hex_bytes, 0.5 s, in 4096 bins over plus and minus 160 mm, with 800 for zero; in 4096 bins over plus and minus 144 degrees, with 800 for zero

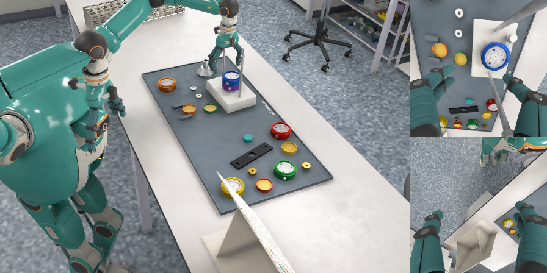R -248 741 895, 0 100 0, 32 0 95, 126, tips 0 -75 146, 12 74 147, -12 74 147. L 91 920 1492, 0 100 0, 88 0 47, 89, tips 0 54 145, 12 -52 147, -12 -52 147. Base. Camera 1108, 1 65 76, 100 -1 0

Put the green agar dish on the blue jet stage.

8008008008008008000008008008008008008008008008007DD6998FB8018046EE4AD800800800800800800800800800800800800
